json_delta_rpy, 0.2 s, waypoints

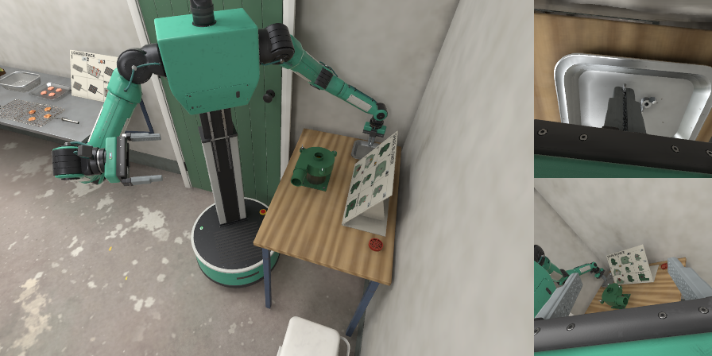R 480 -224 615, 9 99 -12, 91 -13 -40, 110. L 39 820 42, 1 -1 -100, 67 74 0, 3. Base. Camera 1147 -116 1151, -67 20 -72, 30 95 -2

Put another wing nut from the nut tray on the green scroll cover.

{"right": {"position": {"x": -0.2, "y": -0.6, "z": -0.1}}, "left": {"position": {"x": 7.0, "y": -17.8, "z": 29.8}, "rotation": {"roll": 2.5, "pitch": 0.1, "yaw": 2.5}, "grip": 0.00}, "base": {"forward": 0.0, "left": -0.1, "turn_left": 0.0}}
